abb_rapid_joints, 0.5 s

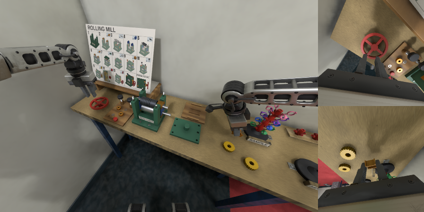R joints 102 54 -123 111 -100 91 -20, 379 -338 893, -11 -43 -90, 97 -23 -1, 28. L joints 100 38 -117 52 -70 79 10, 575 357 941, 0 -1 -100, 0 -100 1, 24. Torso joints 414. Base. Camera 122 -1 1291, 72 -1 -70, -1 -100 0
T_ROB_R: MoveAbsJ [102.1,54.2,-122.8,111.2,-100.3,91.1,-19.6], vmax, fine, tool0;
T_ROB_R: g_MoveTo 27.6;
T_ROB_L: MoveAbsJ [99.8,37.9,-117.2,52.4,-70.4,78.6,10.4], vmax, fine, tool0;
T_ROB_L: g_MoveTo 23.7;
Set_torso [414.5];
Set_base [0.0,0.0,0.0];

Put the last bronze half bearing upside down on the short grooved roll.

T_ROB_R: MoveAbsJ [100.2,79.8,-113.4,120.1,-83.5,65.8,-40.9], vmax, fine, tool0;
T_ROB_R: g_MoveTo 17.6;
Set_base [-0.3,-0.1,0.0];
